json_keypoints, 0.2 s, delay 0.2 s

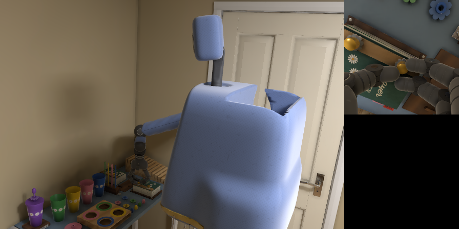R 725 -476 64, 0 1 -100, 91 42 0, 0, tips 0 -14 158, 15 15 160, -15 1 156. Base. Camera -346 992 1034, 48 -84 -26, -86 -51 6
{"arm": {"points": [725.2, -477.1, 184.2, 715.7, -480.5, 64.3, 733.8, -472.1, 64.2], "thumb": [0.0, -14.4, 158.3], "index": [15.2, 14.8, 160.3], "middle": [-15.2, 0.6, 156.0]}, "base": [0.0, 0.0, 0.000]}

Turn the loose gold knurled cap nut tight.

{"arm": {"points": [722.3, -476.4, 184.5, 712.2, -474.7, 64.5, 732.0, -477.6, 64.5], "thumb": [0.0, -4.9, 153.2], "index": [15.2, 3.6, 155.1], "middle": [-15.2, 0.4, 156.1]}, "base": [0.0, 0.1, 0.000]}
